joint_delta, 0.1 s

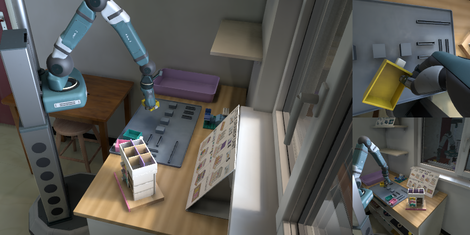R joints 18 28 124 31 66, 433 -82 132, -9 61 -79, 5 -79 -62, 0, tips 33 53 119, 20 51 123, 6 41 64. Torso joints 656. Base. Camera 49 -1319 948, 34 75 -56, 92 -38 5

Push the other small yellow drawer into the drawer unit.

R599444535539556500t490502500i500497499m500501500 B500500500
